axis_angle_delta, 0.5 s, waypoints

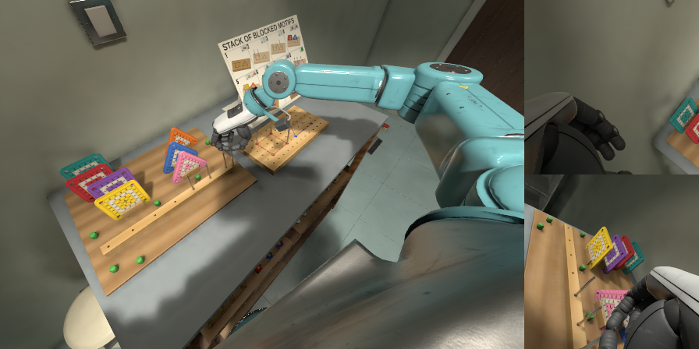R 518 -180 134, 6 10 -99, 46 88 12, 0, tips 18 37 106, 19 53 107, 7 43 67. L 548 300 383, 0 0 -100, -100 0 0, 23, tips 15 -28 124, 24 -65 125, 6 -65 125. Base. Head -33 52. Camera 150 -41 525, 51 -34 -79, -55 -83 0

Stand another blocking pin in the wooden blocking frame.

right position: 0.9 -13.8 -1.2; rotation: -0.07 0.05 -1.00 6.0; thumb: 0.0 0.1 0.0; index: 0.0 -0.1 0.0; middle: 0.0 0.0 0.0
left position: 0.0 0.0 0.0; gripper: 2.3; thumb: 0.0 0.1 0.0; index: 0.0 0.0 0.0; middle: 0.0 0.0 0.0
base: 0.0 0.0 0.0
